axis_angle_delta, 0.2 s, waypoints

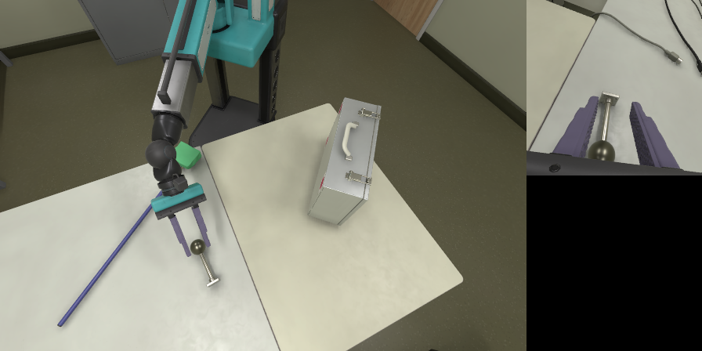R 841 334 140, 56 53 -63, 77 -62 16, 44. Camera 911 543 825, -44 -15 -88, -36 93 2

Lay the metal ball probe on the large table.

position: -0.4 -0.4 1.3; rotation: 0.88 -0.26 0.39 0.1
